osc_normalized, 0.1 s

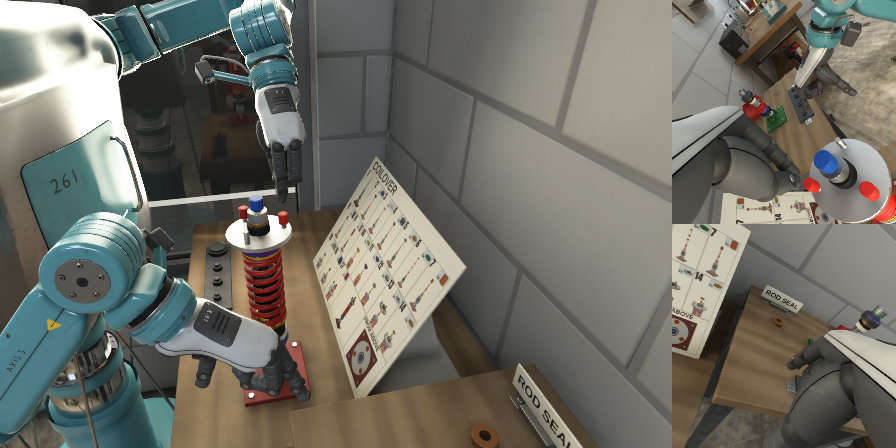R 439 -220 920, 0 14 -99, 100 -4 0, 72, tips 15 -12 123, 16 105 124, 6 44 74. L 435 -5 1059, 0 0 -100, -50 87 0, 0, tips 15 -43 124, 19 -52 126, 6 -45 63. Base. Camera 573 -535 1329, -10 85 -51, 99 12 0

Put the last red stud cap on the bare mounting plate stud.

[0.000, 0.000, 0.000, 0.000, 0.000, 0.000, -0.49, 0.000, 0.000, 0.000, 0.000, 0.000, 0.000, 0.000, 0.000, 0.000, -0.007, 0.012, 0.076, 0.000, 0.000, 0.000, 1.00, 0.000, 0.075, 0.013, 0.000, -0.069, 0.019, 0.000, 0.006, 0.025, 0.000, 0.000, 0.000]
